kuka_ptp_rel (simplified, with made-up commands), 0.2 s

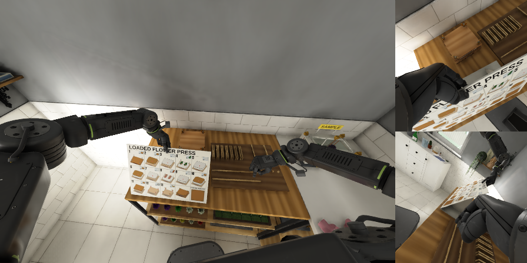R joints 17 81 -46 102 131 -54 -83, 355 -312 1040, -12 23 -97, 26 95 19, 0, tips 18 37 67, 15 40 104, 5 36 63, -9 34 55, -19 33 50. L joints 90 22 -114 73 107 -57 39, 538 65 1069, -59 -12 -80, -80 20 56, 1, tips 12 -28 105, 21 -41 105, 4 -42 104, -8 -36 47, -18 -35 43. Torso joints 926. Base. Head -10 46. Camera 132 -15 1597, 69 -12 -72, -17 -99 0

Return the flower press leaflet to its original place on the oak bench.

R: PTP_REL {A1 -0.06, A2 0.08, A3 0.00, A4 0.09, A5 0.06, A6 0.08, A7 -0.05}
L: PTP_REL {A1 0.04, A2 0.06, A3 -0.02, A4 0.15, A5 -0.05, A6 0.04, A7 0.09}
L: GRIP(0.8)
L: SET_thumb({thumb_x -0.2, thumb_y 2.3, thumb_z 0.1})
L: SET_index({index_x -0.1, index_y -2.3, index_z -0.4})
L: SET_middle({middle_x -0.2, middle_y -2.0, middle_z -0.5})
